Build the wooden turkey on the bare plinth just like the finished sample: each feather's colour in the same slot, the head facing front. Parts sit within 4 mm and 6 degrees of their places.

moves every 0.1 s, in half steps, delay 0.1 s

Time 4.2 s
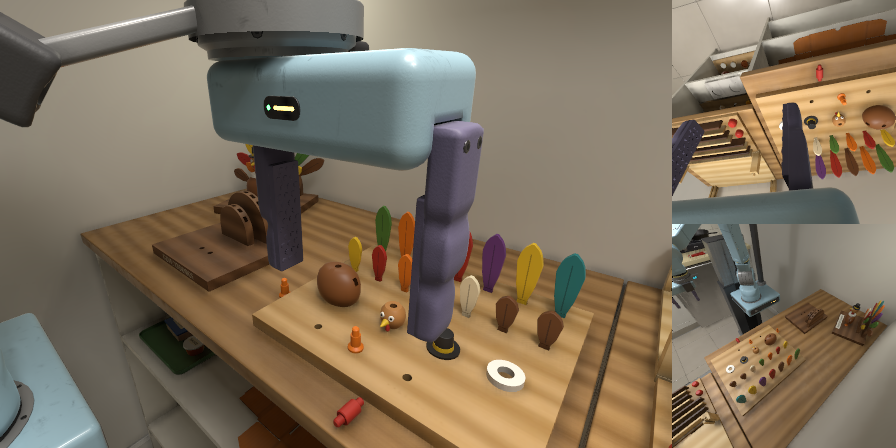C522 R495523292499600500425500566072e422444317

hold
R500494500
R500480500e500482500
R500464500e500464500
R500456500e500456500
R500460500e500458500
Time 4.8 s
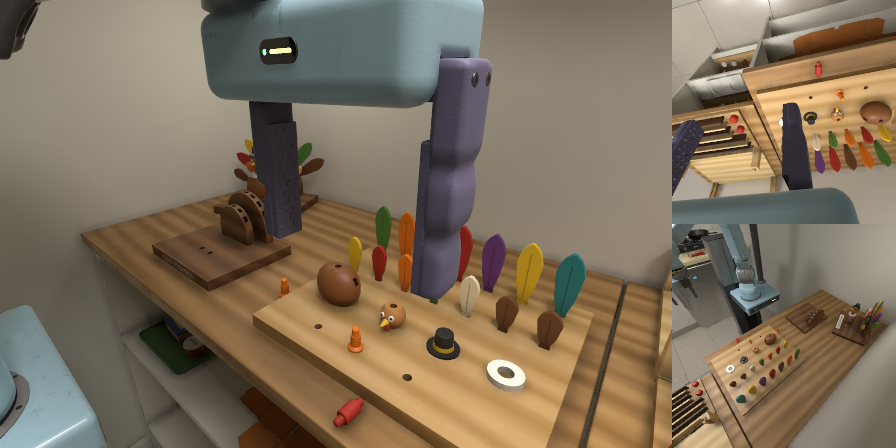C522 R495517292499600500425500566072e422440317

R500470500e503462499
R500484500e502478501
hold
hold
hold
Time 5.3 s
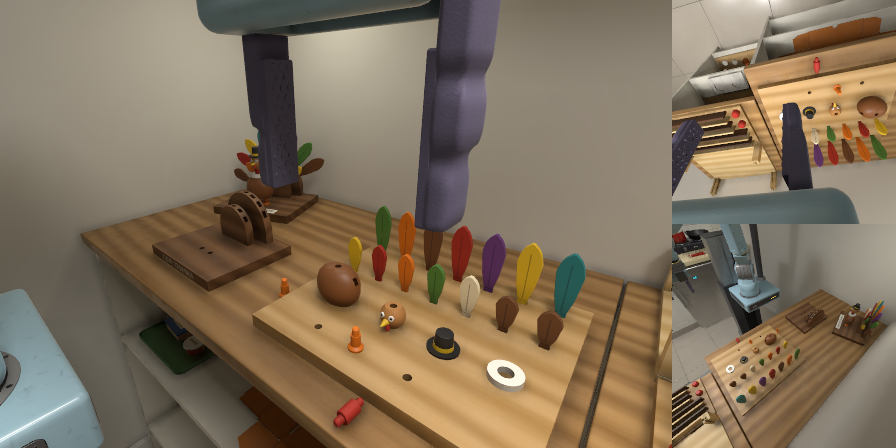C522 R495512292499600500425500566072e422433317

hold
R505504512500502500460
R511510529500504500460
R520520553500514500460
R527526570500524500500
R530530577500532500500
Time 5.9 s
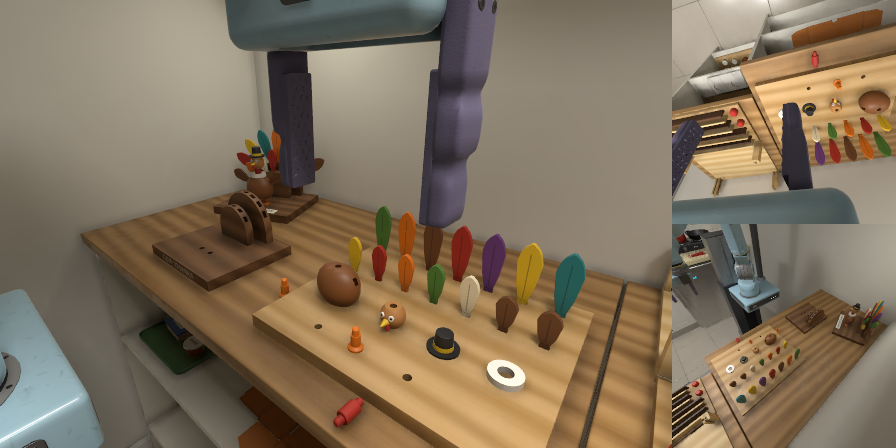C522 R498514298499600500429500570072e424434319

R530528577500536500500
R530528577500538500460
R529530579501538498460
R528530576501536498500
R529528574500536500500
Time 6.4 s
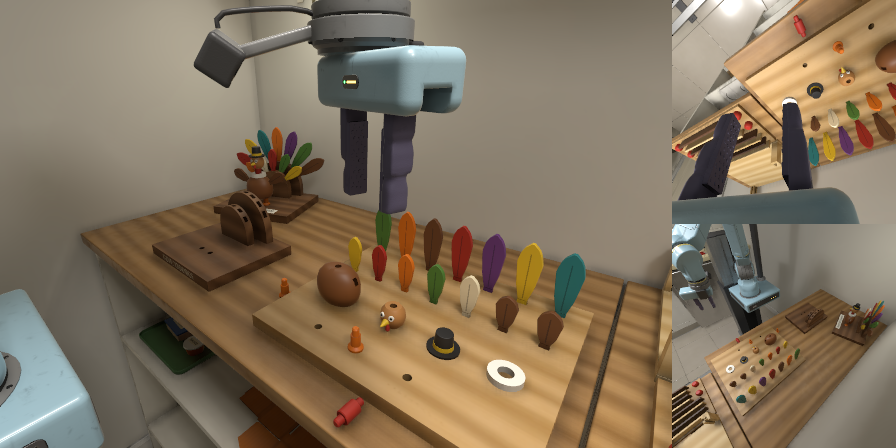C522 R506523320500600500456500590031e431437329

R529528574500536500500
R528528576501538498500
R528528576503538499500
R529530574502536501500
R529532574500538500500
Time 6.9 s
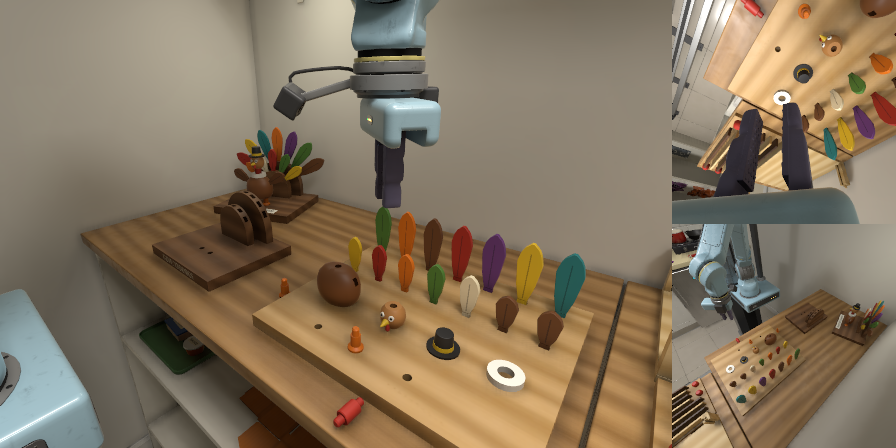C522 R513530341500600500490500600019e440443341

R528530576500538500500e523538561
R528530576500536500500
R528532576500536500500
R527536573501538498500
R527536573501538498500
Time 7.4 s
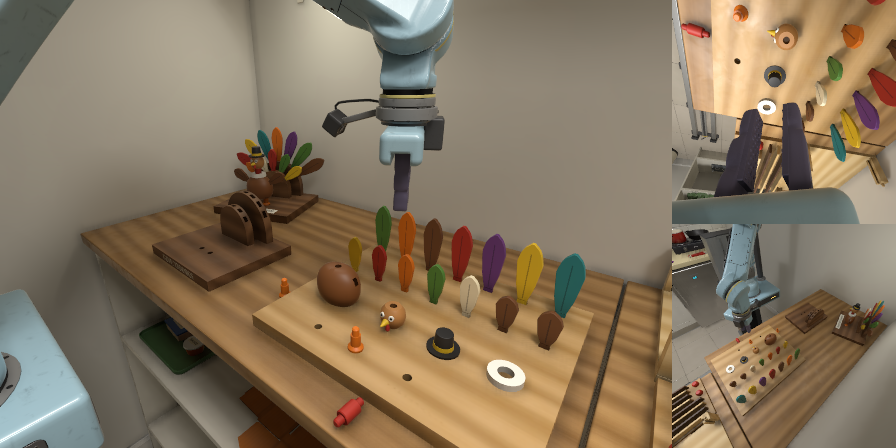C522 R521539362499600500526501597019e447454357

R527540573500538500500
R527546570500538500500
R524556562501534498500
R521564551501530498500
R513560530500520500500
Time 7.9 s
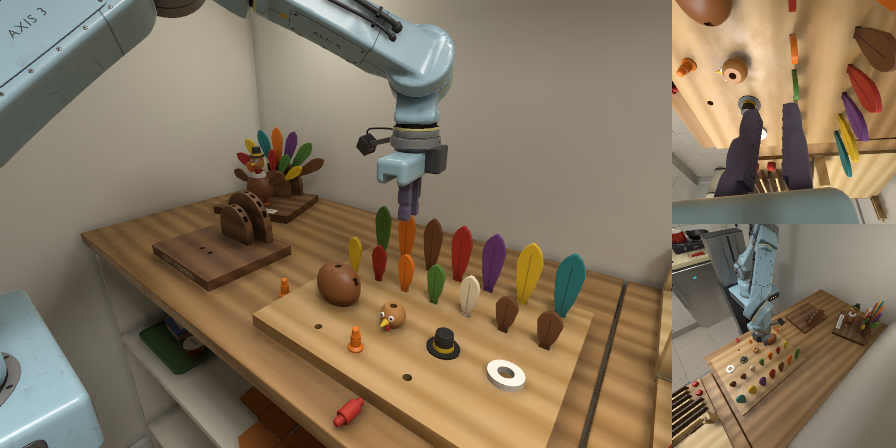C522 R528552381500600499558500581019e453469371

R504548514500510500500
R501530503
R500516500
hold
hold
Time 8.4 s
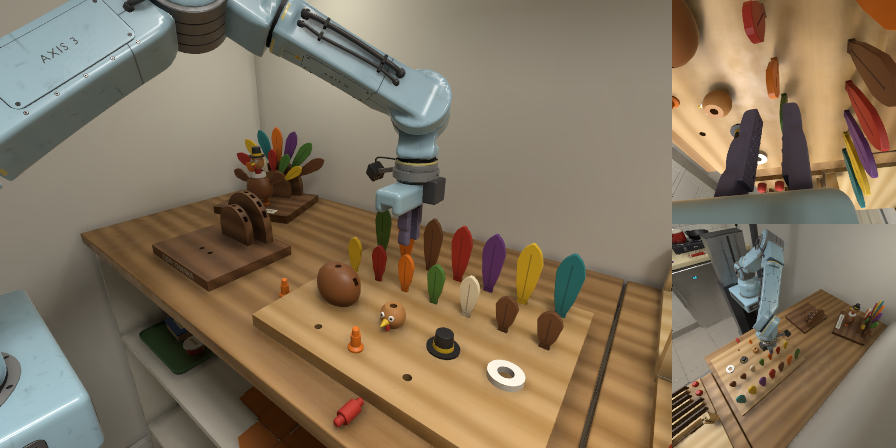C522 R530563385500600499566501575019e456477376

hold
R498512499
R498528496
R498542496499500502500
R499548497
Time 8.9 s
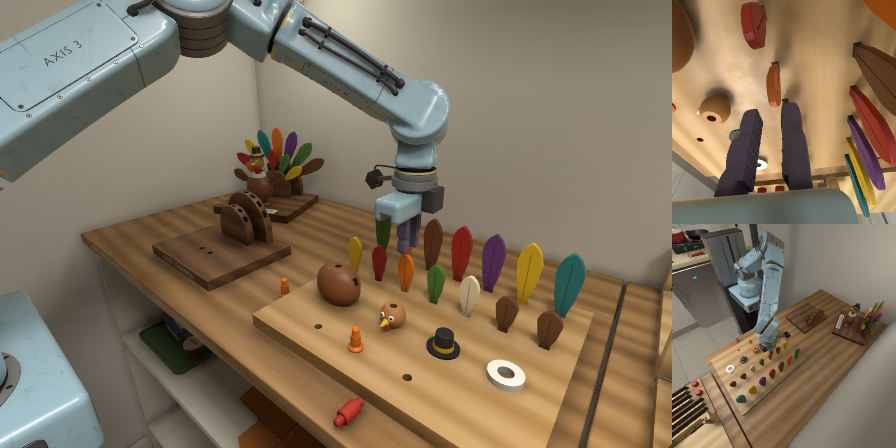C522 R530567384500600499566501575019e457478376

R495550497
R494544494
R496528495e502514508
R499514497e501510507
hold
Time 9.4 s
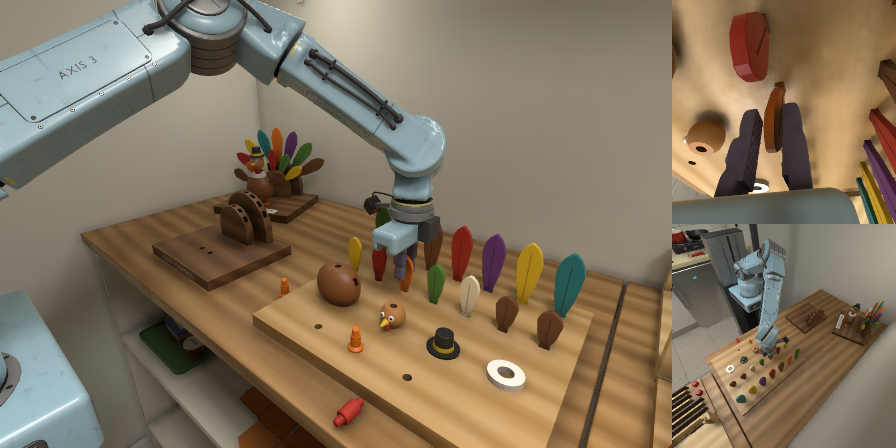C522 R529578383499600499566501575019e459484378

hold
R500500500500502500482
hold
hold
hold
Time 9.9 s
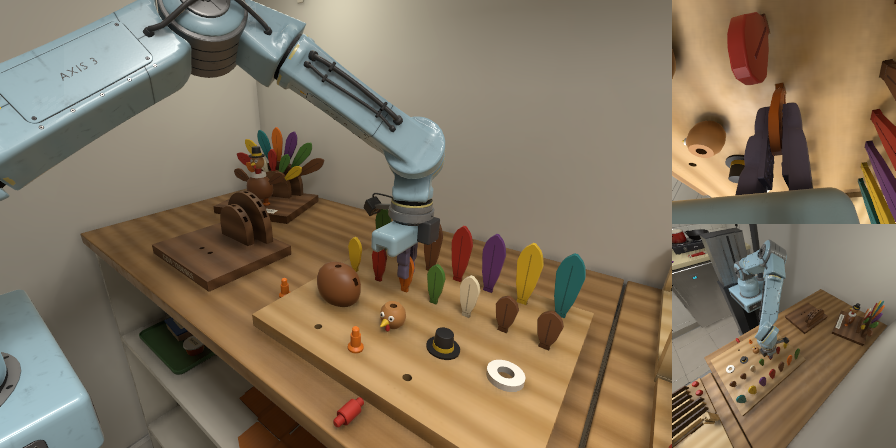C522 R529578383499600499567501575007e459484379

hold
hold
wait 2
R500486500
R499466502
R496440502
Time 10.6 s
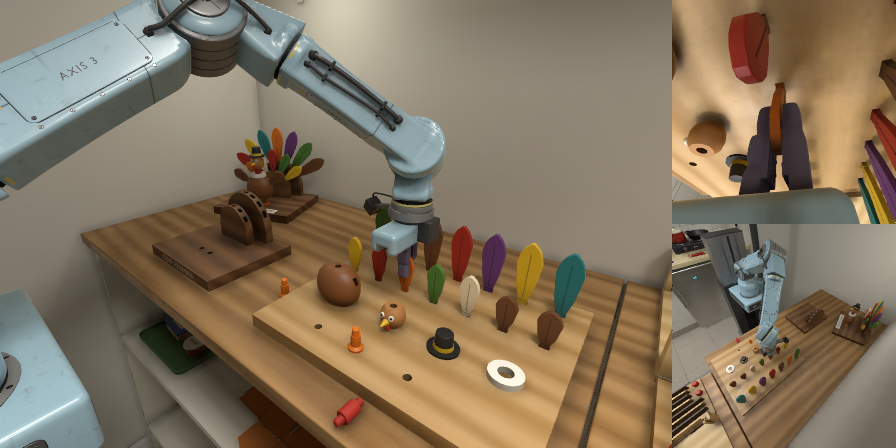C522 R529577383499600499567501575006e459483379

R493420505499500497500
R475414516493500492500
R455418530488500489500
R437436547486500488500
R426454552487500486500
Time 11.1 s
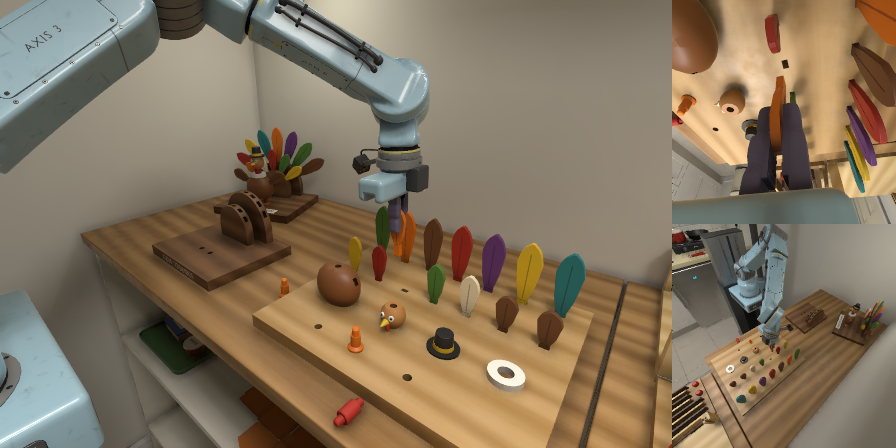C522 R523557387505600495566501575006e447471379

R419468557486500485500
R415474560484500484500
R417482561486500485500e396502545
R417488561486502485500
R414492562486502485500
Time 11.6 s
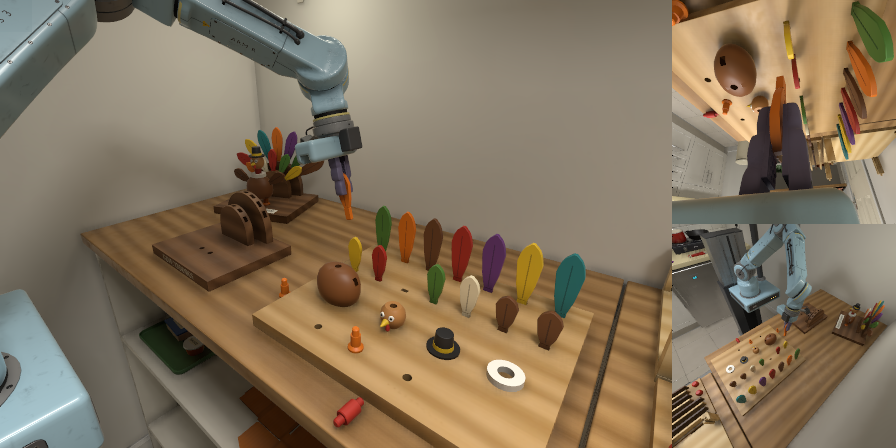C522 R502547403519596482566501575006e419466390

R415492560486500485500
R415494560487500483500
R414496562487500483500
R413498563486500485500
R413500563484500484500
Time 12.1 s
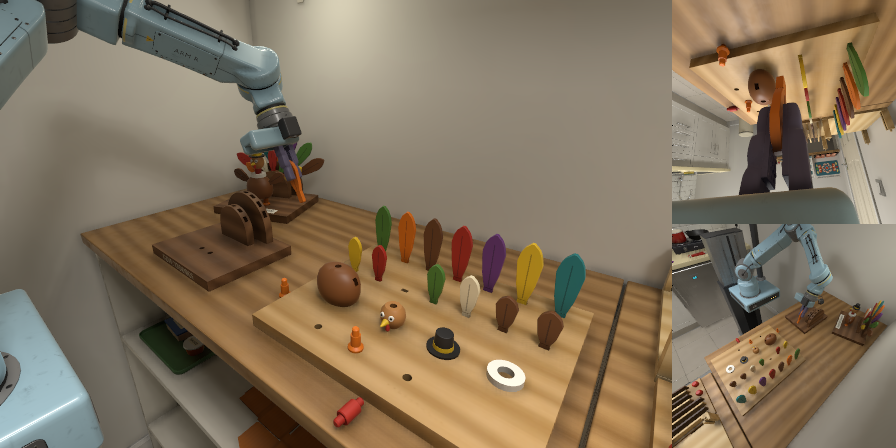C522 R478545420534589469567500574006e393473399

R415504560486500485500
R415504560486500485500
R414506562486500485500
R415510560486502485500
R416512558486502485500
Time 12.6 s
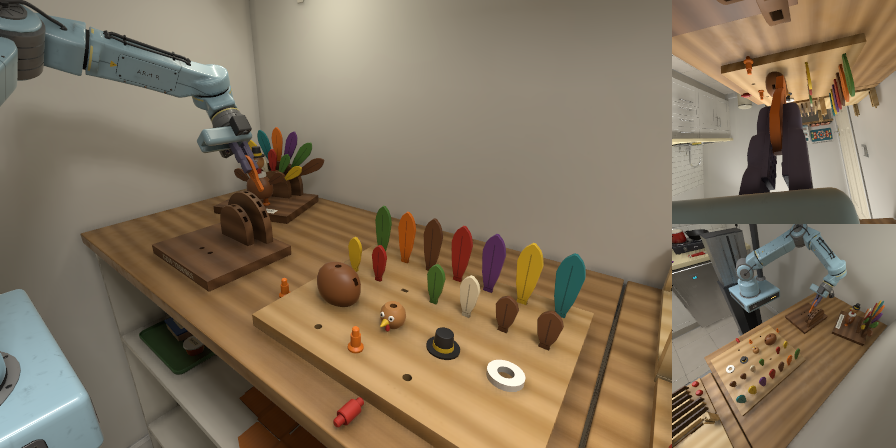C522 R454546437547578458567501574006e373486404

R416514558486500485500
R415520560486500485500
R419528557486500485500
R429540547489500487500
R446548534493500492500
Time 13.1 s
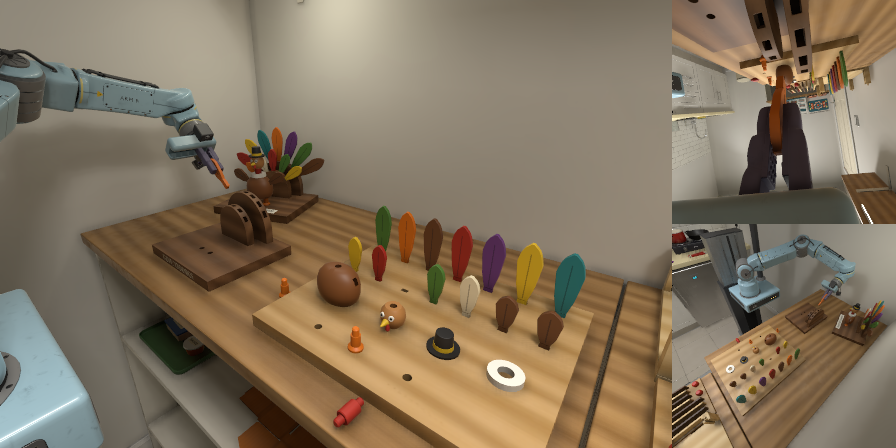C522 R431551453557563447568501574006e364503408

R477546512
R506536494498500499500
R513524489e495516501
R508512493
hold
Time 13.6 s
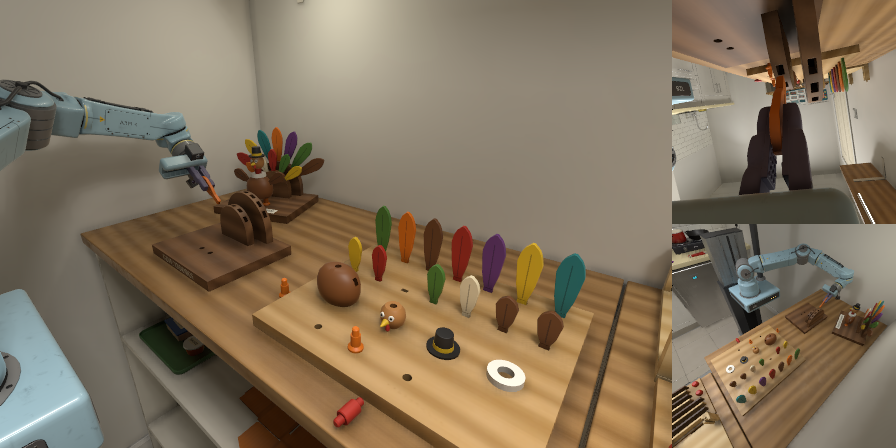C522 R425561456559559445568501573006e363514410

hold
hold
R506504494
R509508489498500499500
R511508485
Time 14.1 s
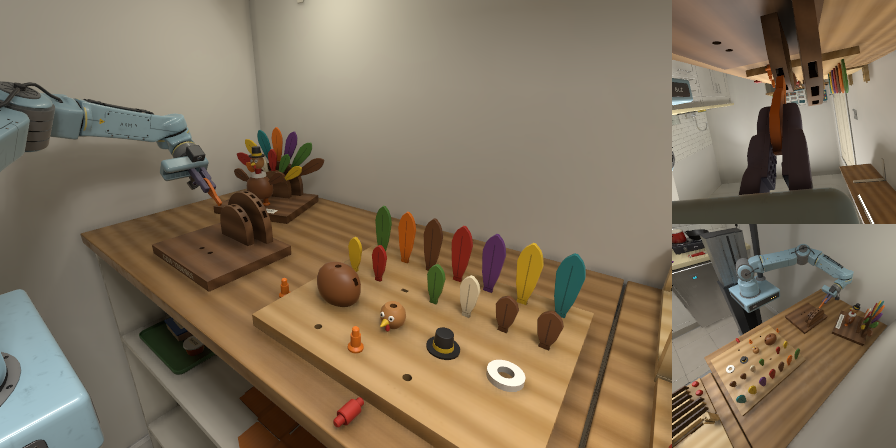C522 R426562455559559445568501574006e363514410

R512510486
R513510489
R513512489
R514512487498502499500
R514514487
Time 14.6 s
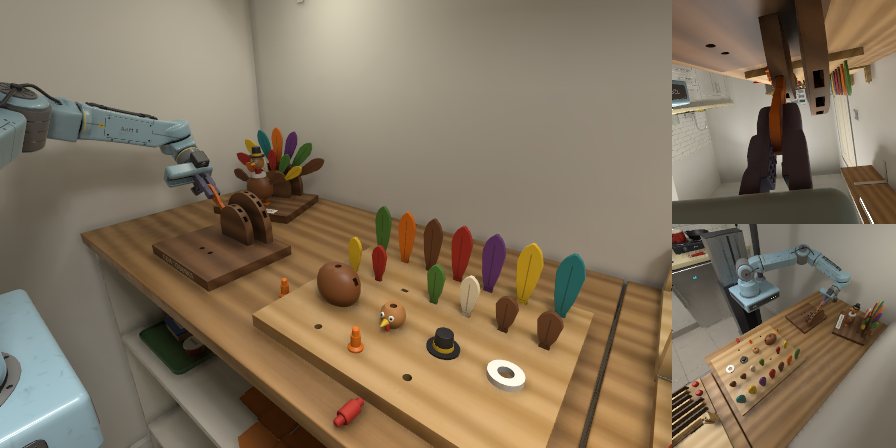C522 R429565451559558445568501573006e361514410

R512512491
R508508493499502502500
hold
R503500499500500500500
hold
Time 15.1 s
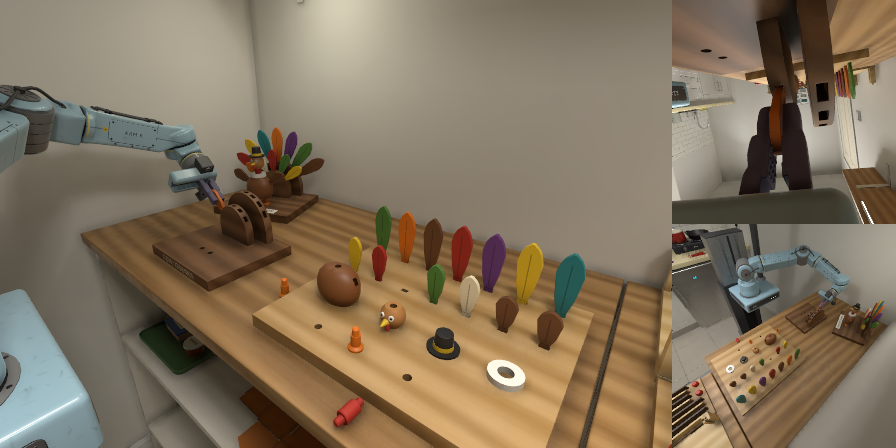C522 R432567449558558443569502572006e362515410

hold
R501502498500500500510
hold
hold
hold
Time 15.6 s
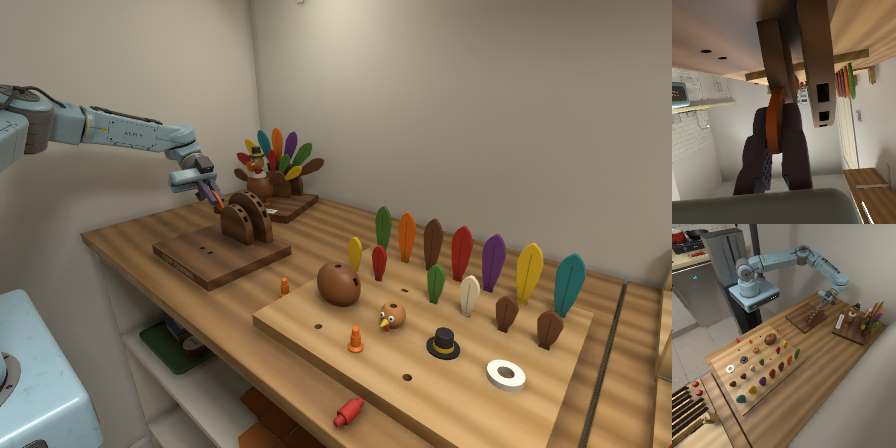C522 R432567449558558443569502573014e362515410

R497494505
R492486514
R482478524
R471468532
R482462520500500500503
